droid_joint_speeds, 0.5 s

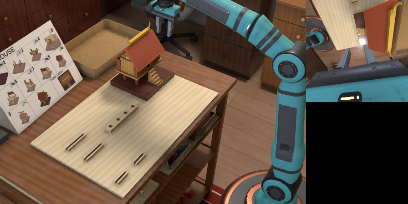R joints -1 4 74 0 102 91, 666 14 1169, 0 0 -100, 100 0 0, 40. Base. Camera -159 1347 2116, 42 -64 -64, -83 -56 2

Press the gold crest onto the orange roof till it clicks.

done
